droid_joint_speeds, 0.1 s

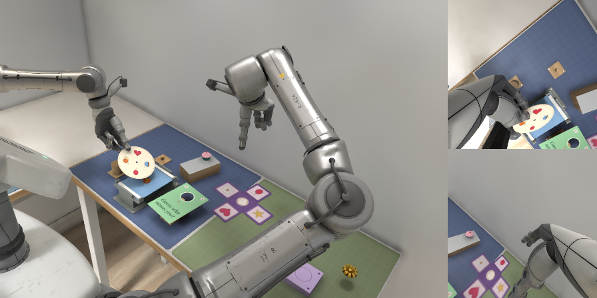R joints 98 54 -56 85 -105 93 -129, 664 -117 1091, 0 0 -100, 100 0 0, 104, tips 9 -10 133, 26 112 135, 7 113 135, -11 44 71. L joints 92 84 -79 115 123 -75 128, 559 251 946, -13 -84 -53, -8 -53 85, 0, tips 17 -44 135, 26 -57 136, 7 -57 135, -11 -46 61. Torso joints 548. Base. Camera -104 -460 1614, 72 40 -57, 52 -85 7

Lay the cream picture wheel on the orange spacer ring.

[0.01, -0.01, 0.00, -0.02, 0.00, 0.00, -0.01, 0.00, 0.000, 0.000, 0.000, 0.000, 0.000, 0.000, 0.000, 0.000, 0.000, 0.000, 0.000, 0.000, 0.05, -0.27, -0.07, 0.19, -0.20, 0.11, 0.44, 1.00, 0.000, 0.000, 0.000, 0.000, 0.000, 0.000, 0.000, 0.000, 0.000, 0.000, 0.000, 0.000, -0.005, 0.000, 0.000, 0.00]
